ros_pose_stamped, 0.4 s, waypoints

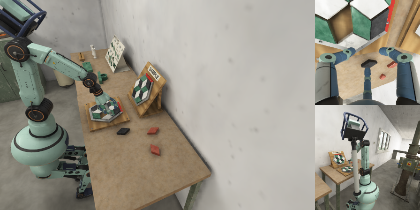R 366 -116 97, 31 -15 -94, 82 -46 34, 65, tips 0 -41 146, 35 20 147, -35 20 146. Base. Camera 283 -1029 871, 33 70 -63, 92 -40 3
pose: {position: {x: 0.3663, y: -0.1160, z: 0.0972}, orientation: {x: 0.848, y: 0.500, z: 0.098, w: 0.144}}
gripper: {position: 0.0655}
thumb: {thumb_x: 0.0000, thumb_y: -0.0409, thumb_z: 0.1462}
index: {index_x: 0.0352, index_y: 0.0201, index_z: 0.1465}
middle: {middle_x: -0.0353, middle_y: 0.0205, middle_z: 0.1463}
base: {forward: 0.0000, left: 0.0000, turn_left: 0.000}

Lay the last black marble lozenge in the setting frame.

pose: {position: {x: 0.4083, y: -0.2377, z: 0.0795}, orientation: {x: 0.848, y: 0.529, z: 0.019, w: 0.026}}
gripper: {position: 0.0661}
thumb: {thumb_x: 0.0000, thumb_y: -0.0412, thumb_z: 0.1462}
index: {index_x: 0.0355, index_y: 0.0204, index_z: 0.1466}
middle: {middle_x: -0.0360, middle_y: 0.0205, middle_z: 0.1463}
base: {forward: 0.0000, left: -0.0001, turn_left: 0.000}
